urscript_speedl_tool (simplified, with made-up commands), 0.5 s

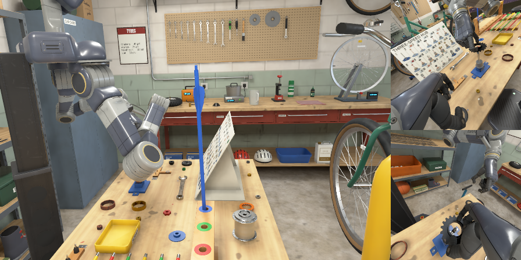R -257 370 1069, -25 94 -23, -43 10 90, 23, tips 17 20 107, 17 72 108, 7 45 63, -10 43 56, -22 42 51. L -324 378 1285, -12 96 -23, -88 0 47, 27, tips 17 -18 106, 16 -76 108, 6 -43 74, -10 -40 66, -21 -39 60. Base. Camera 1393, -1 26 97, 100 3 0

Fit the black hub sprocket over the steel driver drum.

right: speedl(in_tool([-0.046, 0.012, 0.136, 0.00, 0.00, 0.00]), a=5)
right: rq_move(233)
right: set_thumb([0.000, 0.000, 0.000])
right: set_index([0.000, 0.000, 0.000])
right: set_middle([0.000, 0.000, 0.000])
right: set_ring([0.000, 0.000, 0.000])
right: set_little([0.000, 0.000, 0.000])
left: speedl(in_tool([0.000, 0.000, 0.000, 0.00, 0.00, 0.00]), a=5)
left: rq_move(183)
left: set_thumb([0.000, 0.000, 0.000])
left: set_index([0.000, 0.000, 0.000])
left: set_middle([0.000, 0.000, 0.000])
left: set_ring([0.000, 0.000, 0.000])
left: set_little([0.000, 0.000, 0.000])
set_base([0.000, 0.000, 0.000])
